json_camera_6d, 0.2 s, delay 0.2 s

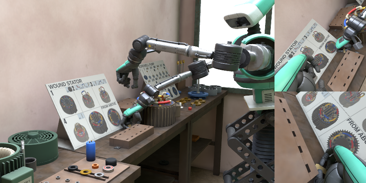R -33 194 1689, -1 98 19, -99 1 -12, 3, tips 18 33 106, 19 59 108, 6 43 65, -10 41 58, -21 40 53. L -30 -9 1433, 1 99 15, 60 11 -79, 9, tips 17 -30 106, 18 -65 108, 6 -43 74, -10 -40 66, -21 -39 59. Base. Camera 1250, 1 -98 -18
{"right": {"position": [-0.033, 0.194, 1.689], "rotation": [0.120, 0.187, -0.975, -0.993, 0.010, -0.121], "gripper": 0.003, "thumb": [0.018, 0.033, 0.106], "index": [0.019, 0.059, 0.108], "middle": [0.006, 0.043, 0.065], "ring": [-0.010, 0.041, 0.058], "little": [-0.021, 0.040, 0.053]}, "left": {"position": [-0.030, -0.009, 1.433], "rotation": [0.802, -0.098, 0.589, 0.597, 0.112, -0.794], "gripper": 0.009, "thumb": [0.017, -0.030, 0.106], "index": [0.018, -0.065, 0.108], "middle": [0.006, -0.043, 0.074], "ring": [-0.010, -0.040, 0.066], "little": [-0.021, -0.039, 0.059]}, "base": [0.000, 0.000, 0.000]}

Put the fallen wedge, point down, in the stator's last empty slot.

{"right": {"position": [-0.032, 0.180, 1.687], "rotation": [0.121, 0.186, -0.975, -0.993, 0.009, -0.121], "gripper": 0.000, "thumb": [0.018, 0.037, 0.105], "index": [0.019, 0.055, 0.106], "middle": [0.006, 0.044, 0.065], "ring": [-0.010, 0.042, 0.058], "little": [-0.021, 0.041, 0.052]}, "left": {"position": [-0.030, -0.009, 1.433], "rotation": [0.802, -0.098, 0.590, 0.597, 0.112, -0.794], "gripper": 0.010, "thumb": [0.017, -0.029, 0.106], "index": [0.018, -0.065, 0.108], "middle": [0.006, -0.043, 0.075], "ring": [-0.009, -0.040, 0.066], "little": [-0.021, -0.039, 0.059]}, "base": [0.000, 0.000, 0.000]}
